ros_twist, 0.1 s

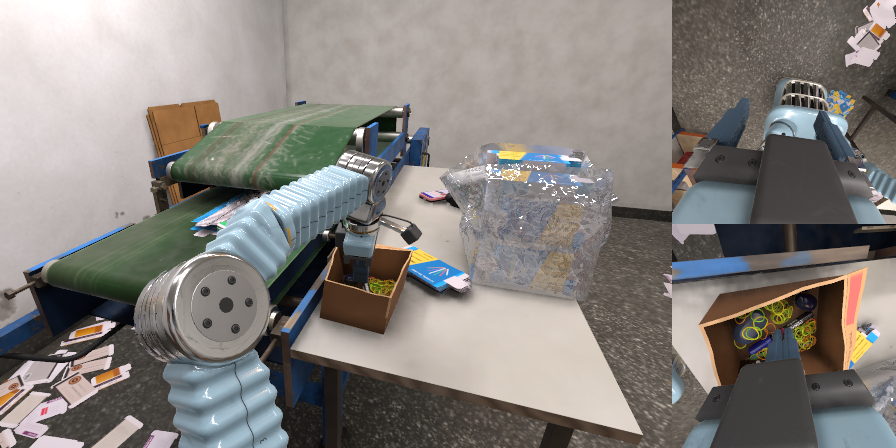R 140 -678 818, 5 -27 -96, 8 -96 27, 3. L 425 202 906, 0 0 -100, 0 -100 0, 94. Camera 1 -89 1184, 28 -87 -39, -95 -31 0

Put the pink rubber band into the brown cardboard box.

right_twist: {linear: {x: 0.000, y: -0.001, z: -0.008}, angular: {x: 0.00, y: 0.00, z: 0.00}}
right_gripper: {position: 0.006}
left_twist: {linear: {x: 0.000, y: 0.000, z: 0.000}, angular: {x: 0.00, y: 0.00, z: 0.00}}
left_gripper: {position: 0.094}
